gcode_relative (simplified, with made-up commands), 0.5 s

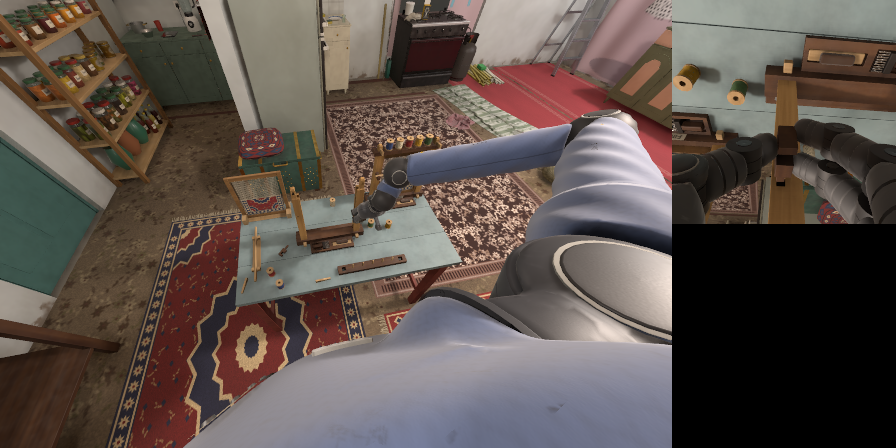R 628 -386 233, 45 -7 -89, 19 98 1, 9, tips 0 -15 176, 15 17 178, -15 16 178. Base. Head -23 53. Camera 123 -38 996, 54 -23 -81, -40 -92 0

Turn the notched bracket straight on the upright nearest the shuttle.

G91 G1 X11.7 Y-2.0 Z0.3 A0.0 B0.0 C0.0 S0.0
